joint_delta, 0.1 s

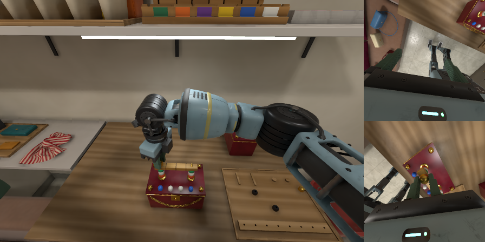R joints 104 8 -88 84 -93 92 -164, 468 27 997, -1 0 -100, 87 -48 -1, 22. L joints 132 69 -75 130 -56 112 -111, 289 301 1205, 0 0 -100, 0 -100 0, 110. Torso joints 475. Base. Head -7 37. Camera 153 -10 1409, 79 -10 -60, -12 -99 0

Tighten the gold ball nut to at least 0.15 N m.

R500500500500500500500478 E500500
